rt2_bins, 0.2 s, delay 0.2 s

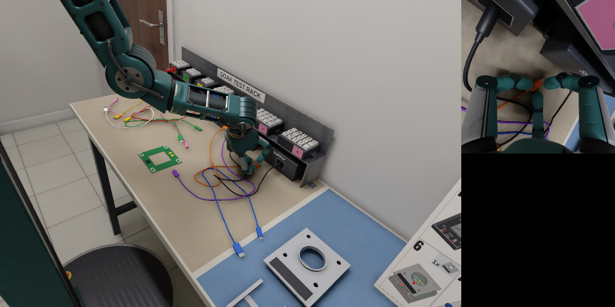R 501 -171 12, 44 -22 -87, 1 -97 25, 21, tips 0 -18 136, 16 9 137, -16 9 137. Base. Camera -30 -603 554, 56 57 -60, 76 -64 9

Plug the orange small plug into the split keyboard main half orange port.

0 123 131 128 128 128 111 219 128 128 128 128 128 128 128 128 128 128 128 128
